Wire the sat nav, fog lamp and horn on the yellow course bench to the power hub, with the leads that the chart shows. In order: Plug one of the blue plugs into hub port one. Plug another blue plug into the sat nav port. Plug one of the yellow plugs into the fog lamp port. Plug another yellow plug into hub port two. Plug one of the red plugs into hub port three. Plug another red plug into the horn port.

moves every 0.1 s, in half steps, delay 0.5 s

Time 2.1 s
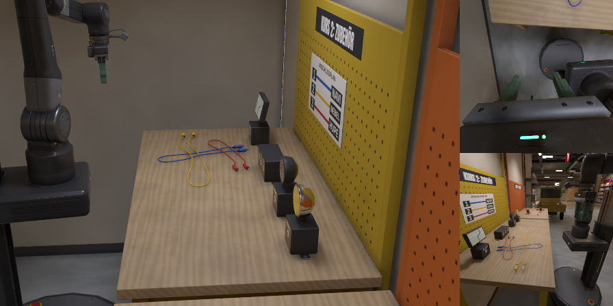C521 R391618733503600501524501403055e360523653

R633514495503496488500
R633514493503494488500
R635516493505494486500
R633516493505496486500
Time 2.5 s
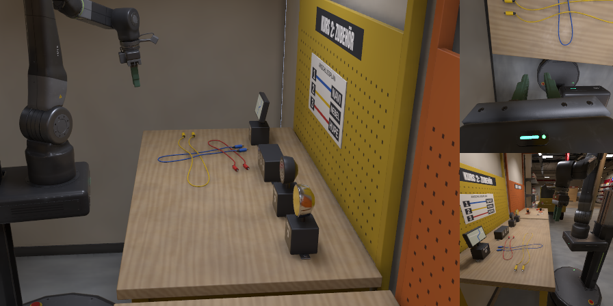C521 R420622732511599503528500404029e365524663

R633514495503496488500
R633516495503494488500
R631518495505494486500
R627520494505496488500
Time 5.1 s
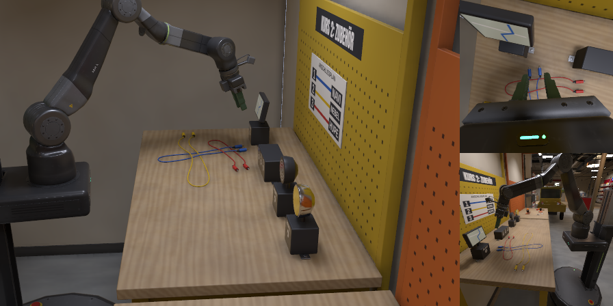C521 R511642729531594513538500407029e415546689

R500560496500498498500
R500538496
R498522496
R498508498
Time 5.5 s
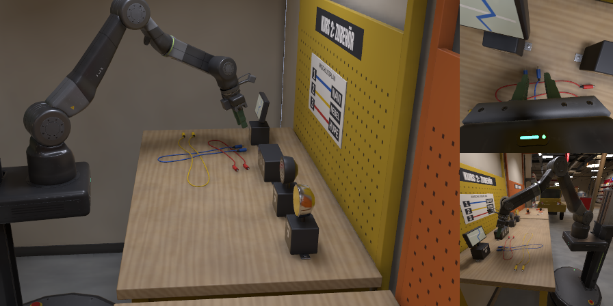C521 R512662728531594513539500408029e423554693

R498500500
hold
hold
R498504498
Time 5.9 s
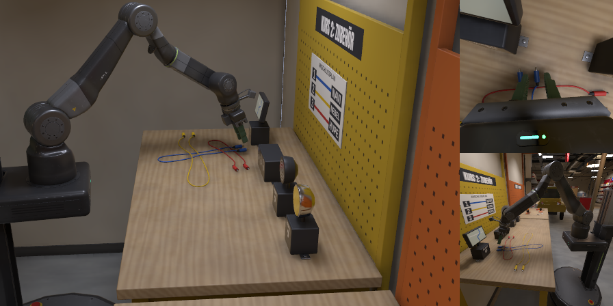C521 R513672727532594513540500408029e427558695

R498512498
R498522498
R496530498
R496530498
R498522500
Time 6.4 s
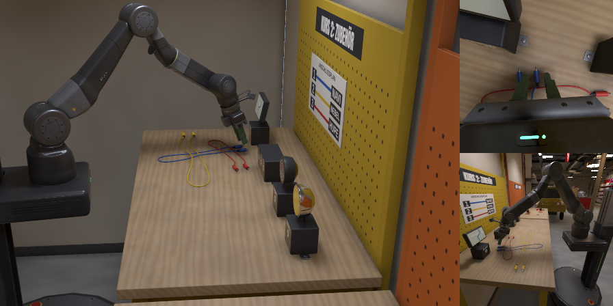C521 R513673727532594513540500408029e427559695

R498514498
R498508498
hold
hold
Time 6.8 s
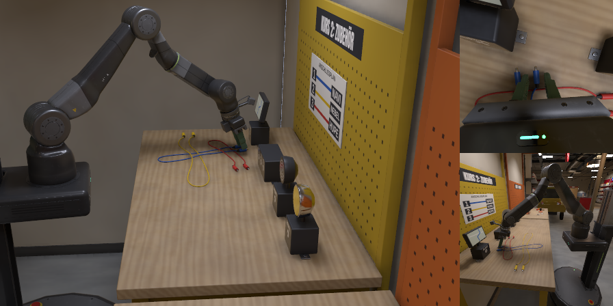C521 R512679727532594513540500408029e429561696

R498498500500500500470
hold
hold
hold
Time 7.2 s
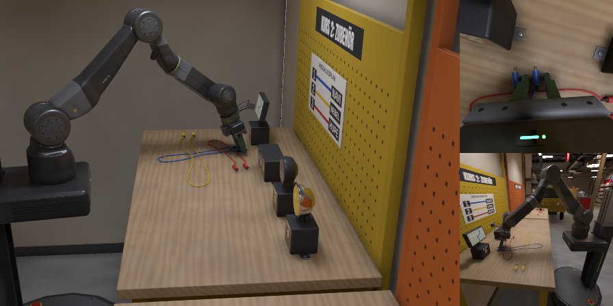C521 R512682727532594513540500408029e430563697

hold
hold
hold
hold
R490484495
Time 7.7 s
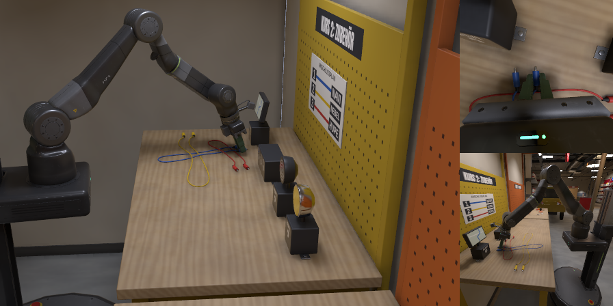C521 R512682727532594513540500408012e430563698

R477466488500502500500
R464444468500506500500
R460432443500512500500
R470448412500520502500
R487474391500528502500
R510498384500530500500
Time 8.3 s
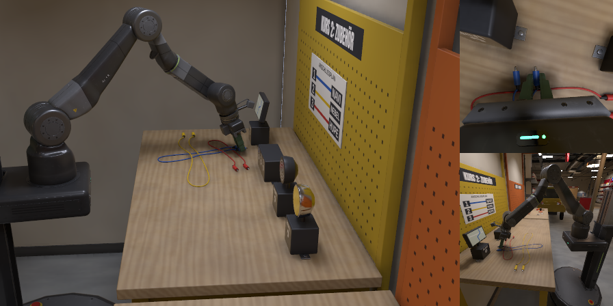C521 R511680727532594513539500408012e429562697

R523510391500528500500
R537518420500520500500
R543520451498510500500
R536518476
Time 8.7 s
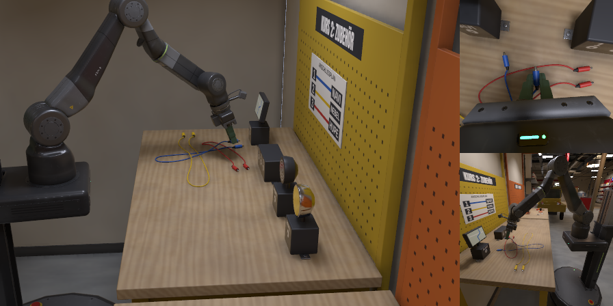C521 R504668712533594510528500404012e421550689

R522512493
R510504499
hold
R498498500
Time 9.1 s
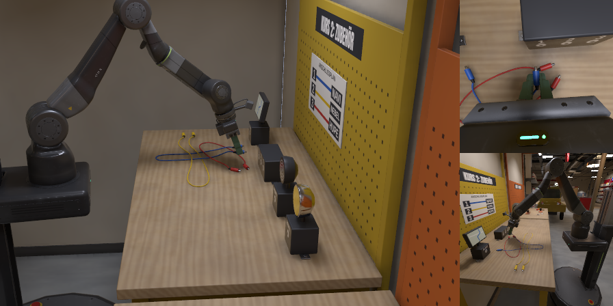C521 R511671691534594504511501401012e425550680

hold
hold
hold
R506498500
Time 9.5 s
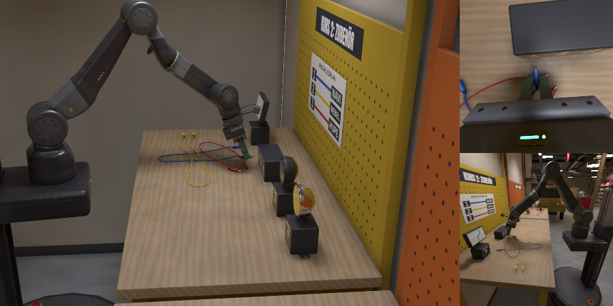C521 R516673690533594503510500400012e430554679

R514498501
R516498501
R516498501
R514498501
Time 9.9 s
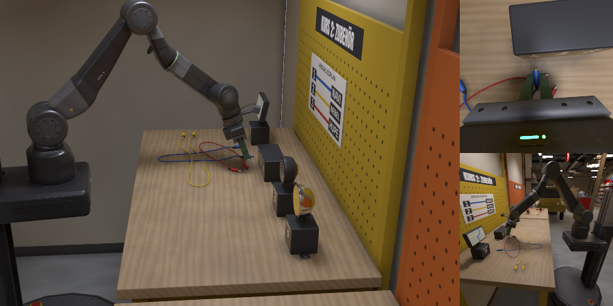C521 R515673690534594503510500400012e430554679

R514498501
R512498501
R516498501
R520498501
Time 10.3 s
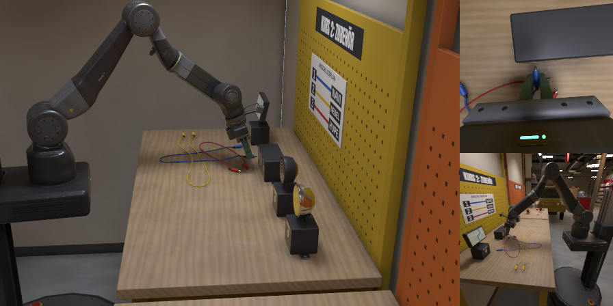C521 R519673690533594503510500400012e431555680

R522498501
R518498501
hold
hold
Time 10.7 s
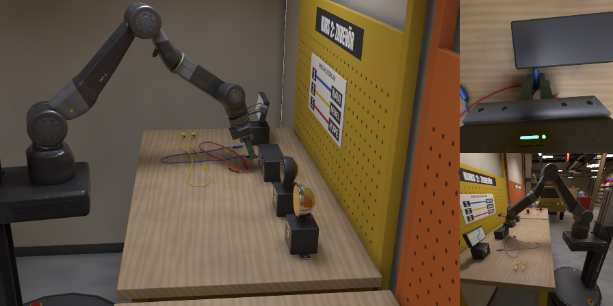C521 R521673690533594503510500400012e433557680

R504498500
R496498500
R494498500
hold
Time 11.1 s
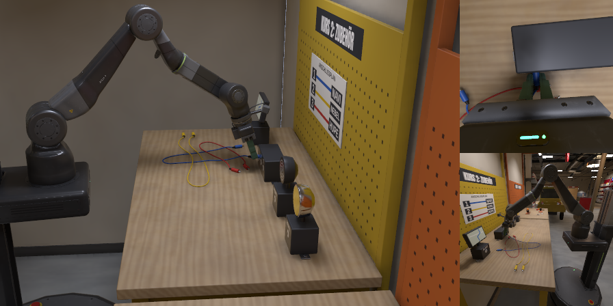C521 R522673690532595503510500400012e434558680

R496498498
hold
R496498498500500500518
hold
hold
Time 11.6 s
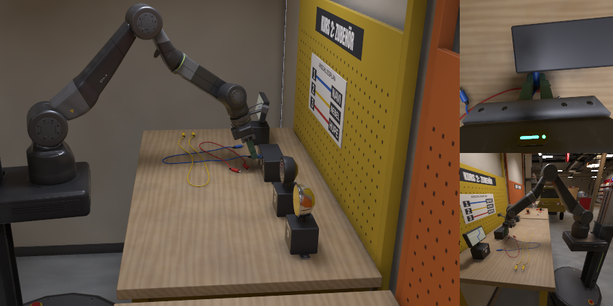C521 R522673690534594503510500400012e433557680

hold
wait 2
R498498500
R490484503
R477468513
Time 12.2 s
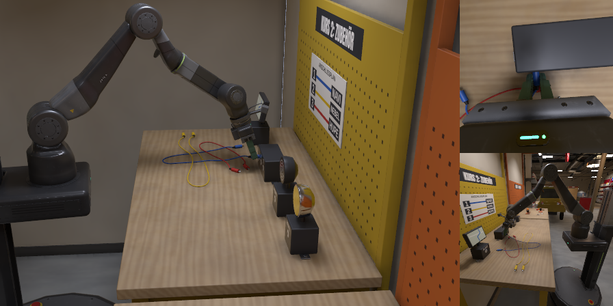C521 R522674690534594503510500401024e433557680

R465456542500492500500
R459454575500484500500
R463470604500476500500
R470492616500470500500
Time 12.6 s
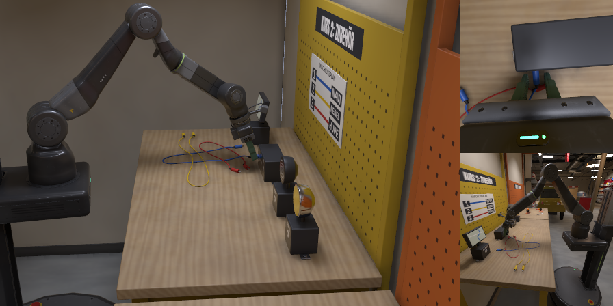C521 R522673690534594503510500400030e433557680

R478506619502470500500
R481514613502472500500
R482522593500478500500
R485526569500486500500
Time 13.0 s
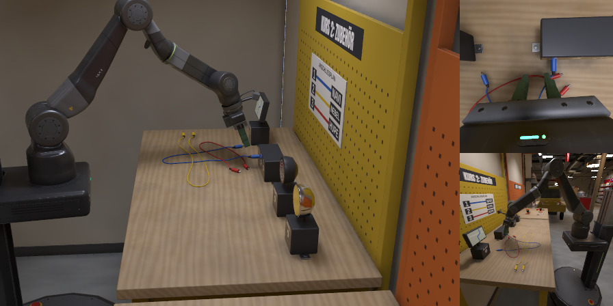C521 R514664703533594506518500402030e425551682

R491524540
R497518516
R498510502
hold
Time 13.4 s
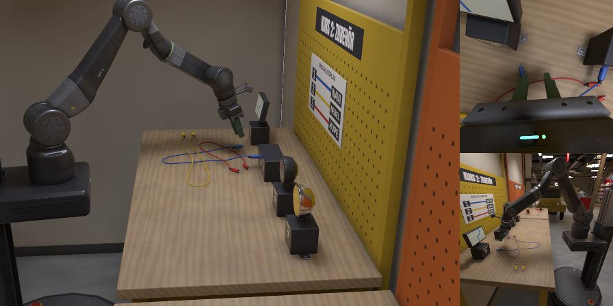C521 R509666728531594513539500408030e423554693

hold
hold
hold
R500504498
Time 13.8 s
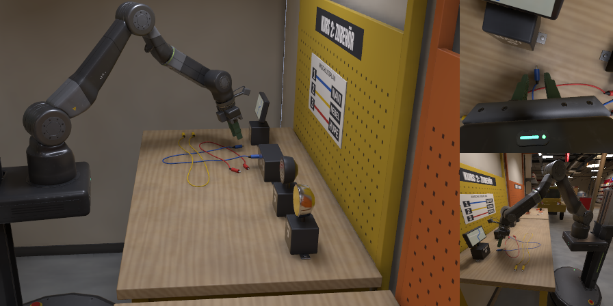C521 R508672736531594514543500410030e424558699

R500514498502502500500
R500526498502504500500
R500532498500506500500
R500532500
R498526500500502498500
R498516498
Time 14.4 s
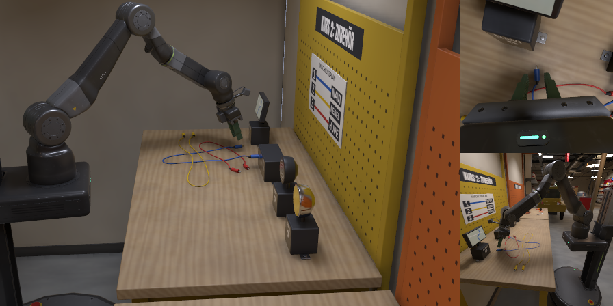C521 R508672736531594514543500410030e424558699

R498508498
R500502498
hold
R500498498500500500470
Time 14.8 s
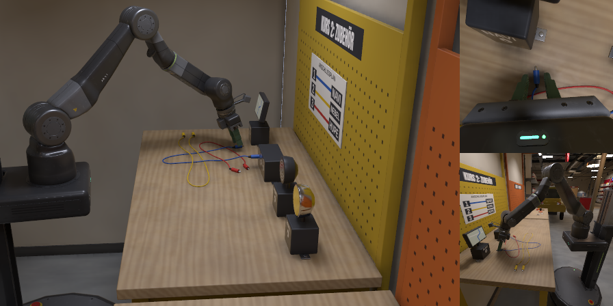C521 R508679736531594514540500408030e426562701

R498498498
hold
hold
hold
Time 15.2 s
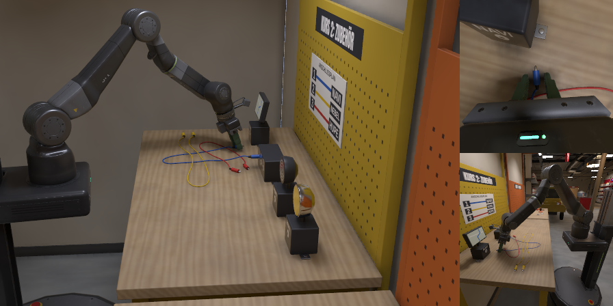C521 R508682736532594513539500408030e427564702

hold
hold
hold
R492482499
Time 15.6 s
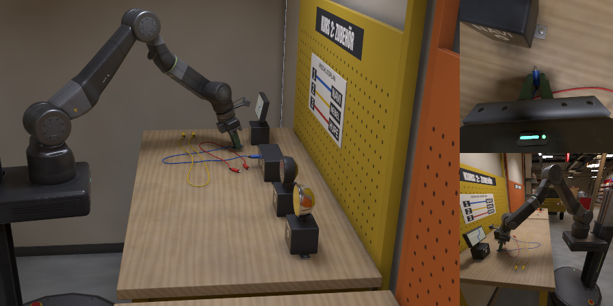C521 R508682736531594513539500408012e427564702

R482464501500502500500
R467440510500510500500
R460432523500520502500
R475454550500532502500
R496490568500540500500
R522516560500530500500
R538522535500516500500
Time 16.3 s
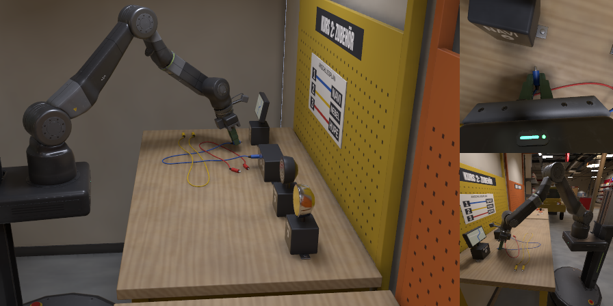C521 R506677737532594513538500407012e425561701

R535518512
R522508503
R508502501
hold
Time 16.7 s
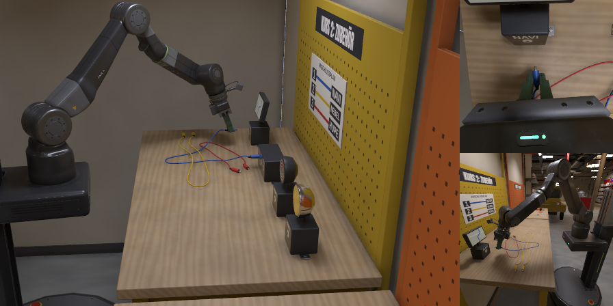C521 R502670749533594505514500401011e419559706

hold
R508498499
R518498499
R518500499
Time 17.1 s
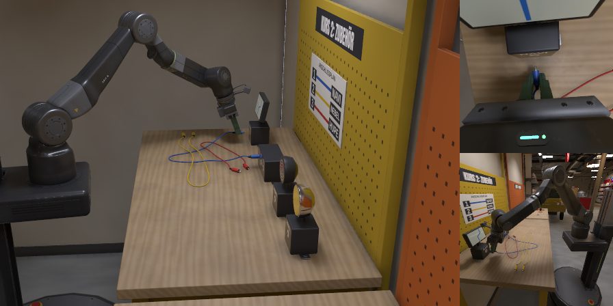C521 R509673752533594503510500400011e423567711

R514498499
R514496499
R514498499
R514498499
R516498499
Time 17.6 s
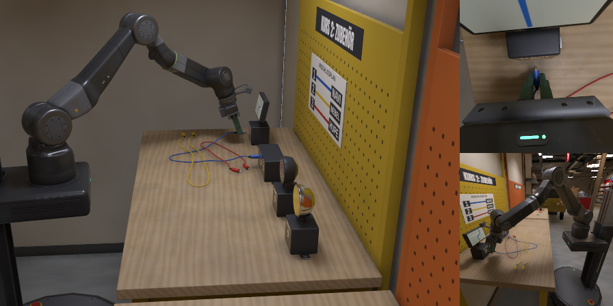C521 R512674752533594503510500400011e425569711

R520498501
R522498501
hold
hold
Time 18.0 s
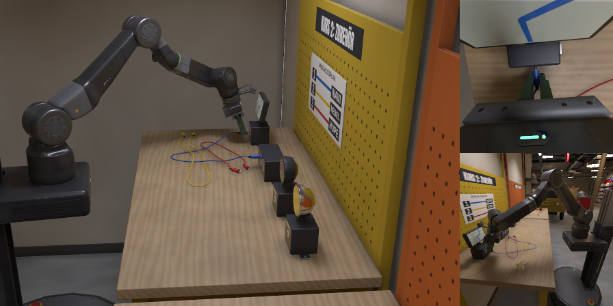C521 R515673752533594503510500401011e427571711

R504498498
R496500498
R494498498
hold
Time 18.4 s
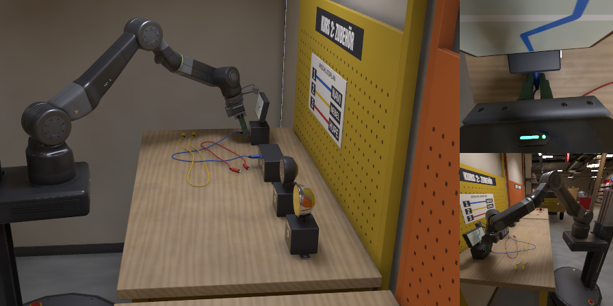C521 R516673753532595502510499400012e428573712

hold
R496498496500500500518
hold
hold
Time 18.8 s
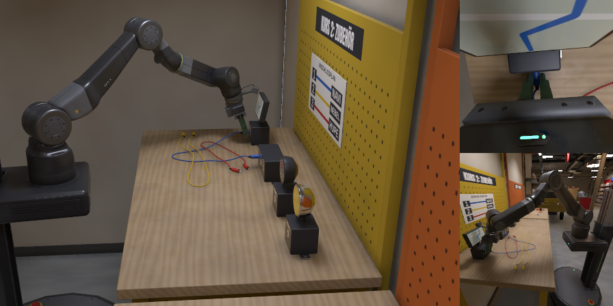C521 R516673753533594503510500400011e428572711

hold
hold
hold
R494490500
R482476499
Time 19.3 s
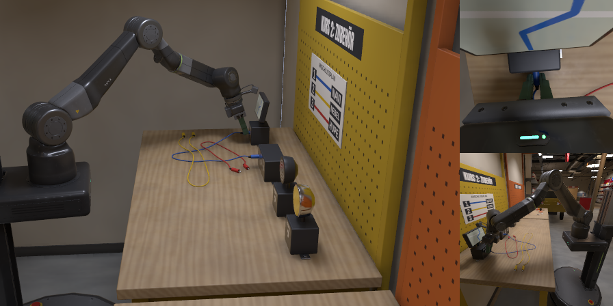C521 R516674753534594503510500401011e427571711

R462464502500490500500
R441460510500472500500
R431464516500454500500
R433476518500440500500
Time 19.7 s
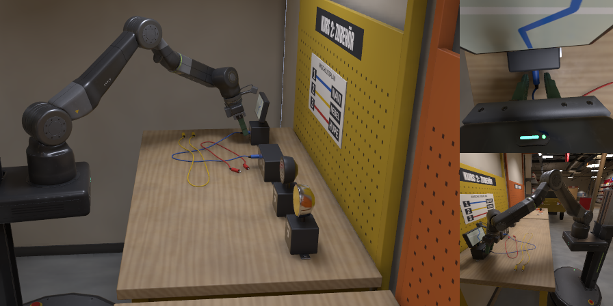C521 R516673752533594503510500401029e427571711

R439488520500432500500
R439494520500430500500
R437498520500432502500
R437498520502432502500
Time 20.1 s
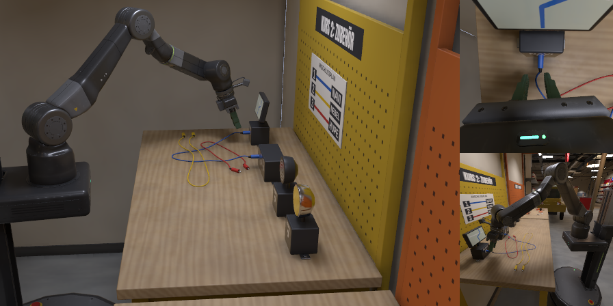C521 R506666754533594508525500403029e421563709

R436502522502430500500
R437502520500430500500
R437506520500430500500
R437508518500432500500
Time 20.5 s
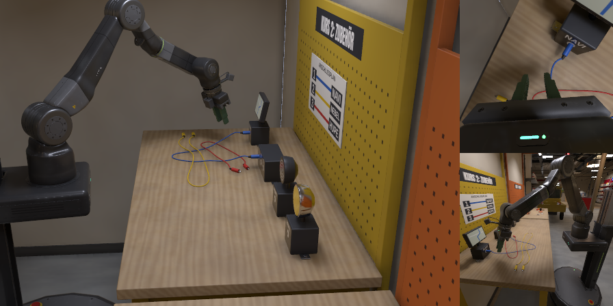C521 R492664759525594523569499428029e414555706

R439514516500444500500
R445520514500460502500
R457524511500476502500
R476522504500490500500
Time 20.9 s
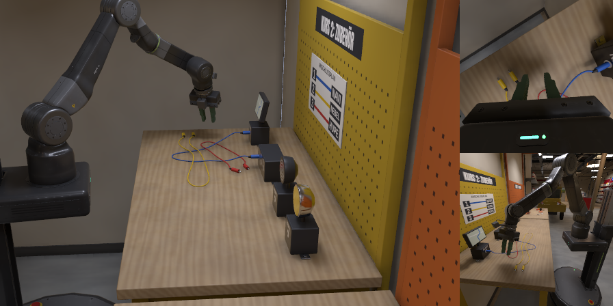C521 R478665764509594533596500473029e411552705

R488514499
hold
hold
R500498498
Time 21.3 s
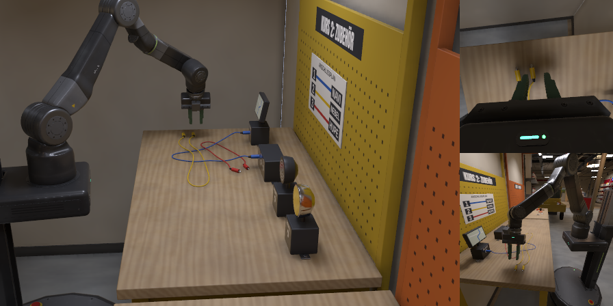C521 R466669768496594534599500511029e410553707

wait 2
R500504498500498500500
R500512498500496500500
R500524500502494500500
R500534500502492500500
